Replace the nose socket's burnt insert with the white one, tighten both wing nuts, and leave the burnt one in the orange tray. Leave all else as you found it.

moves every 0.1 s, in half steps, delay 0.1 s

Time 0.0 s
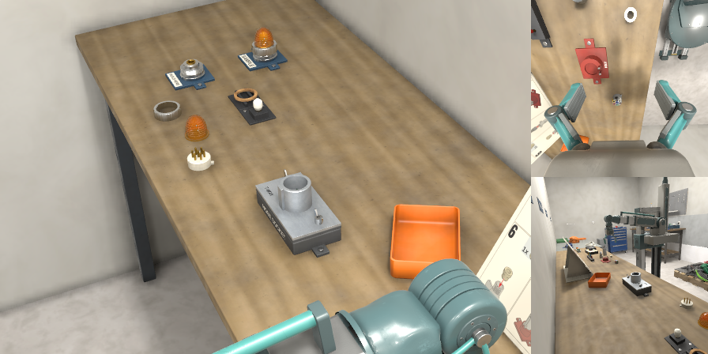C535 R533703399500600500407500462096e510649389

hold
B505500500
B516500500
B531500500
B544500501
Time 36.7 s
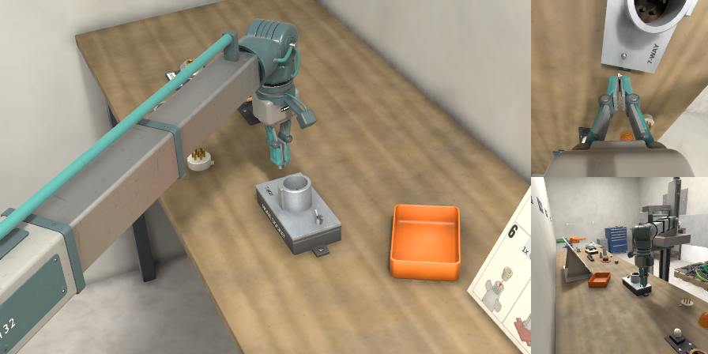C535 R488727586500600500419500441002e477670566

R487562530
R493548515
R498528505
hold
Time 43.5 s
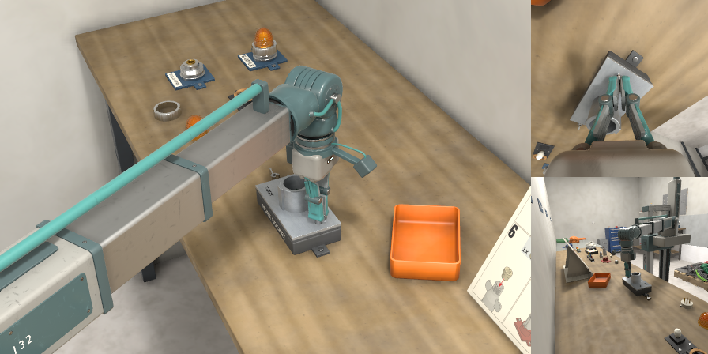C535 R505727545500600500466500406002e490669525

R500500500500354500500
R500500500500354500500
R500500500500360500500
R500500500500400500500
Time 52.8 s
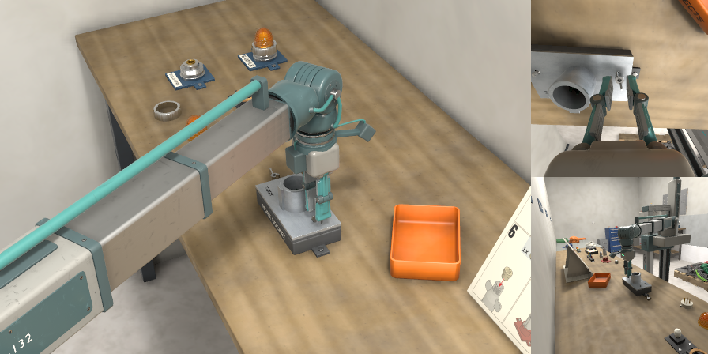C535 R505724545500600500527500404020e490667525

R500494500500656500500
R500498500500656500500
R500500500500656500500
R500500500500656500500
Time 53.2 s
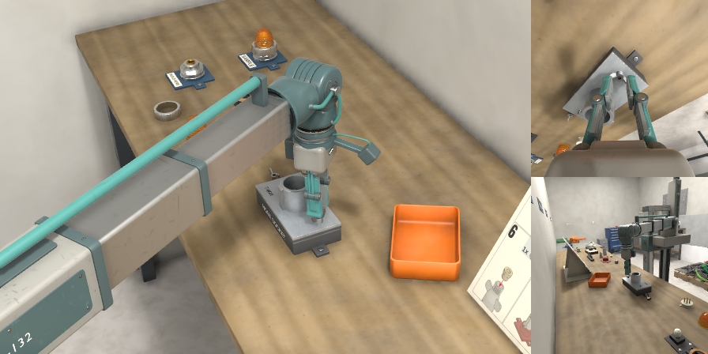C535 R505723545500600500443500418020e490666525

R500500500500658500500
R500500500500658500500
R500500500500658500500
R500500500500656500500
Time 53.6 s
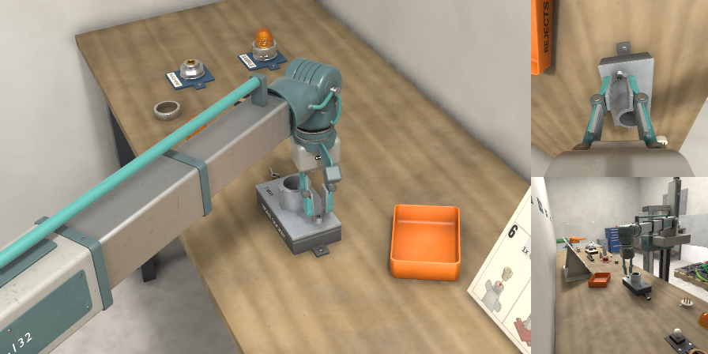C535 R505723545500600500400500494020e490666525

R500500500500656500500
R500500500500656500500
R500500500500658500500
R500500500500658500500
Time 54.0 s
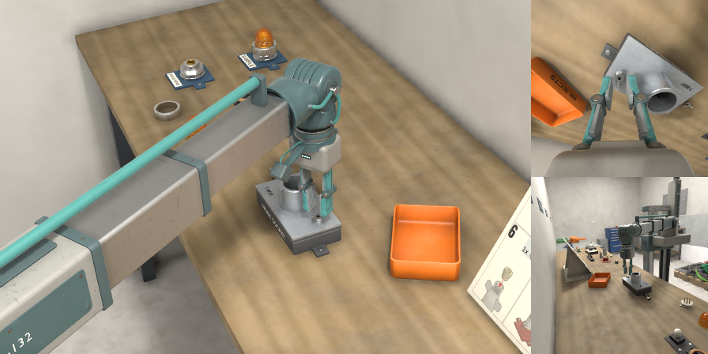C535 R505723545500600500433500574020e490666525

R500500500500658500500
R500500500500658500500
R500500500500656500500
R500500500500656500500
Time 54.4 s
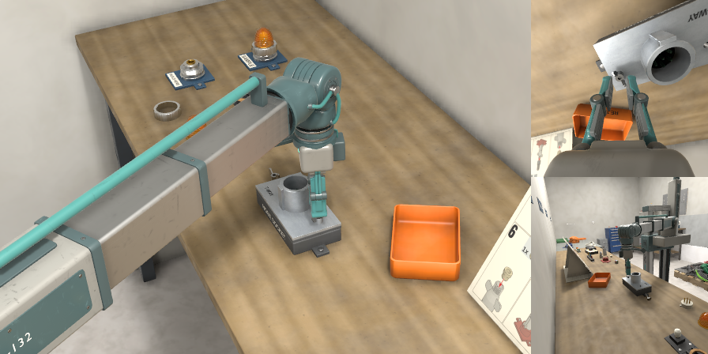C535 R505723545500600500516500599020e490666525

R500500500500656500500
R500500500500658500500
R500500500500658500500
R500500500502658499500
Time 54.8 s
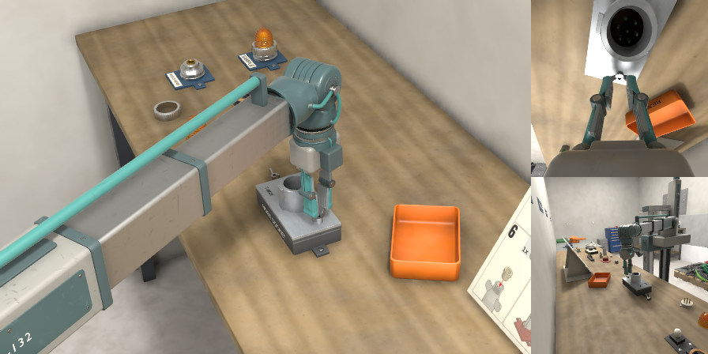C535 R505724545500600500592500539020e490666525

R500500500502658499500
R500502500500648500500
R500512500500608500500
R500522500
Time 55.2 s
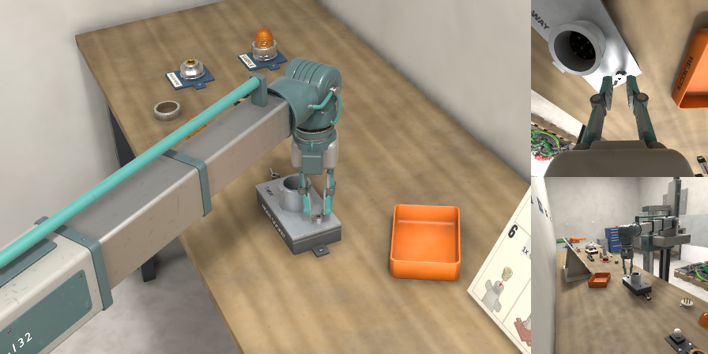C535 R505724545500600500595500469020e490667525

R500522500
hold
hold
hold
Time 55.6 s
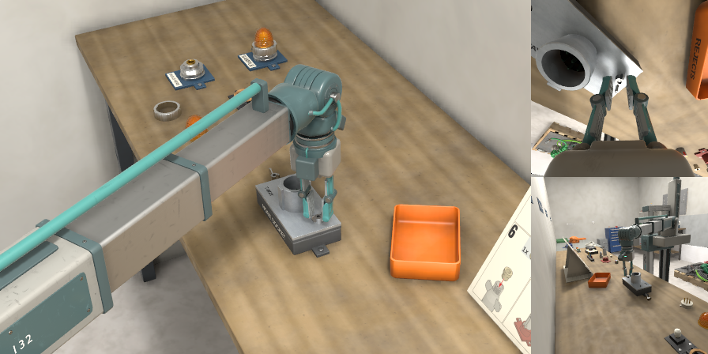C535 R505727545500600500592500460020e490669525

hold
R500500500500500500480
R500500500500498500500
R500500500500496500500
R500500500500488500500
R500500500500446500500
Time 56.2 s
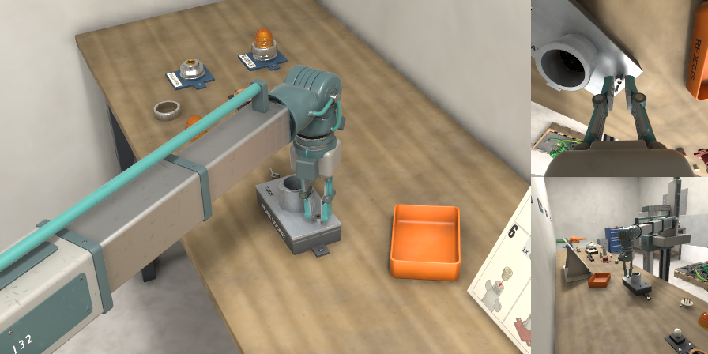C535 R505727545500600500593500462003e490669525

R500500500500400500500
R500500500500366500500
R500500500500352500500
R500500500500346500500
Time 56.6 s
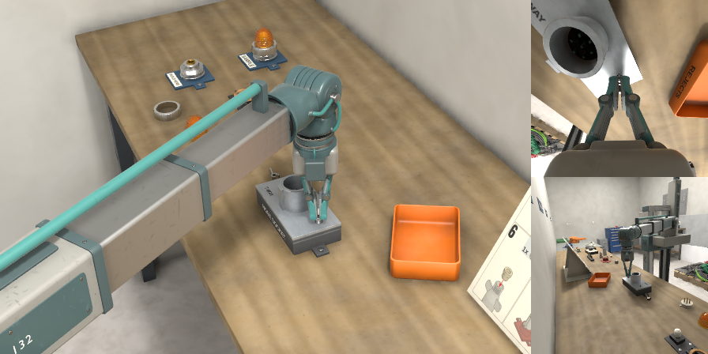C535 R505727545500600500599500515002e490669525

R500500500500344500500
R500500500500342500500
R500500500500342500500
R500500500500342500500
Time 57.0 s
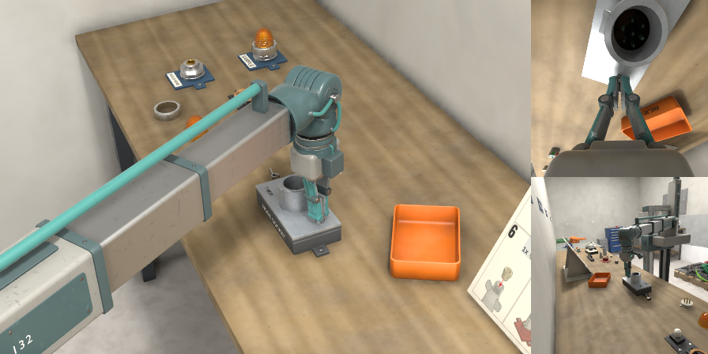C535 R505727545500600500551500586002e490669525

R500500500500344500500
R500500500500344500500
R500500500500344500500
R500500500500342500500
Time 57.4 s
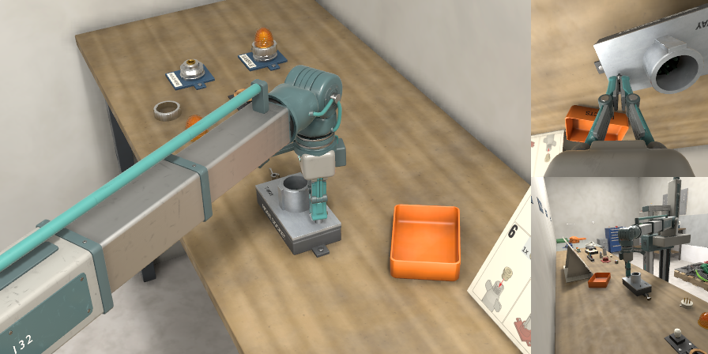C535 R505727545500600500454500589002e490669525

R500500500500342500500
R500500500500342500500
R500500500500344500500
R500500500499344498500
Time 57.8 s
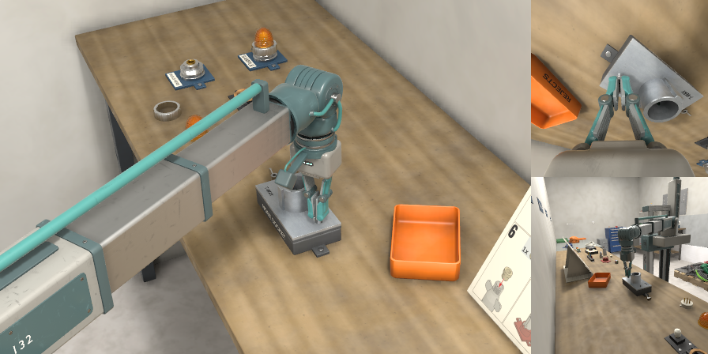C535 R505727545500600500405500530002e490669525

R500500500500344500500
R500500500500342500500
R500500500500342500500
R500500500500342500500
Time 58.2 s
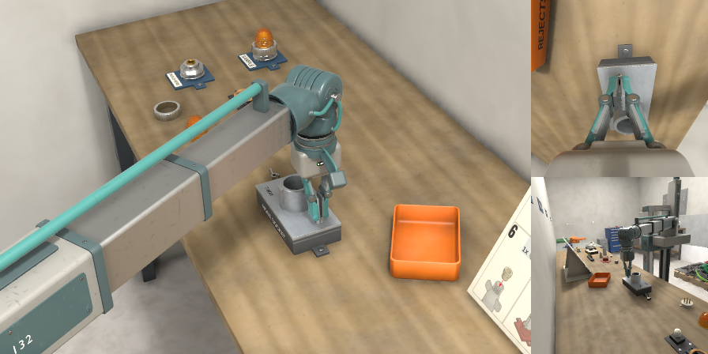C535 R505727545500600500417500445002e490669525

R500500500500344500500
R500500500500344500500
R500500500500344500500
R500500500500342500500
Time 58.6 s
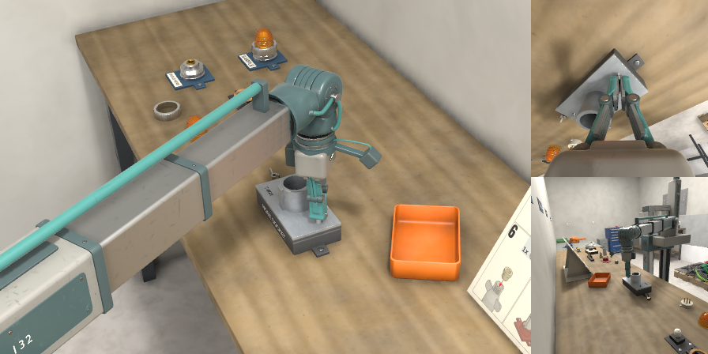C535 R505727545500600500491500400002e490669525

R500500500500350500500
R500500500500392500500
R500500500500440500500
hold
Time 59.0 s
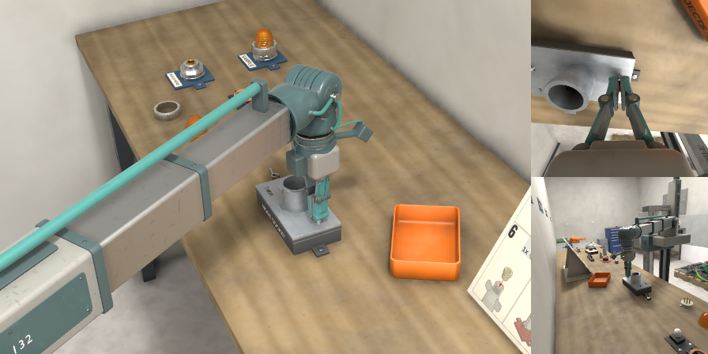C535 R505727545500600500562500421002e490669525

hold
hold
hold
R500500500500500500514
hold
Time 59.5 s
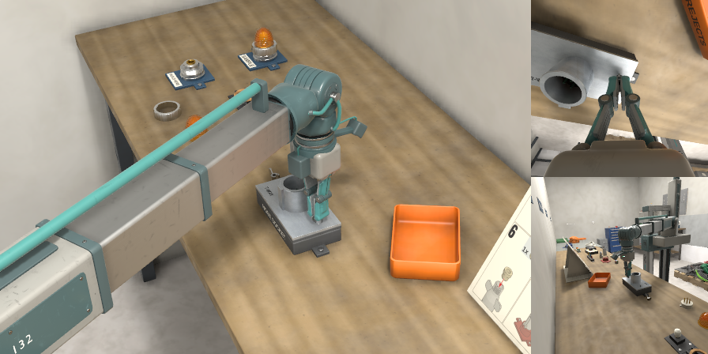C535 R505727545500600500566500425002e490669525

R500500500500502500500
R500498500500510500500
R500488500500552500500
R500478500500600500500
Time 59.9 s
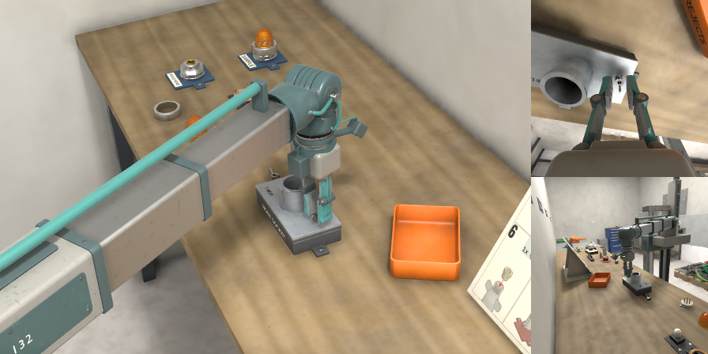C535 R505726545500600500554500416020e490668525

R500478500500634500500
R500486500500650500500
R502494499500654500500
R502498499500656500500
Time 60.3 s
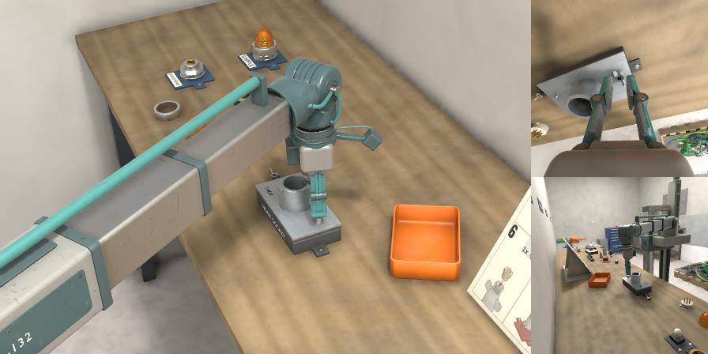C535 R505723545500600500473500404020e490666525

R500500500500658500500
R500500500500658500500
R500500500500658500500
R500500500500656500500
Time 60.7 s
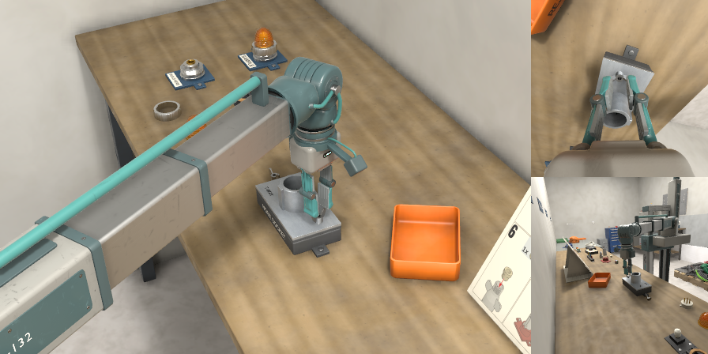C535 R505723545500600500408500461020e490666525

R500500500500656500500
R500500500500656500500
R500500500500658500500
R500500500500658500500
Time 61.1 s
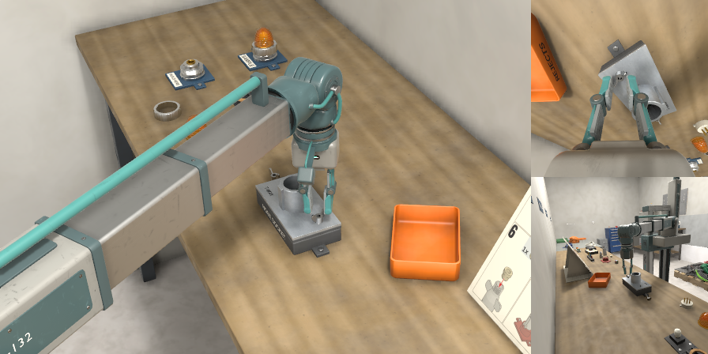C535 R505723545500600500407500537020e490666525

R500500500500658500500
R500500500500658500500
R500500500500656500500
R500500500500656500500
